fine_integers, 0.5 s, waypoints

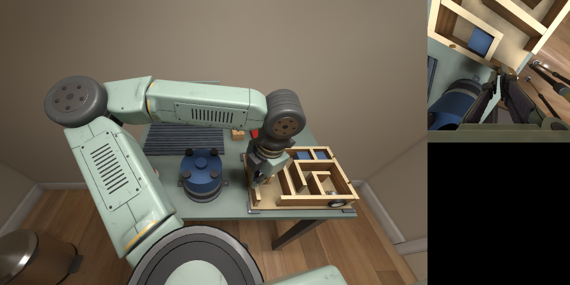R 439 -200 99, 0 0 -100, -96 -28 0, 4. Base. Head -14 49. Camera 232 -18 543, 64 -16 -75, -24 -97 0
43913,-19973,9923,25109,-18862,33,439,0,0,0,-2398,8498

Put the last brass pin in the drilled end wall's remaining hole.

43913,-19980,9441,25158,-18814,-45,1939,48,0,1,-2387,8501
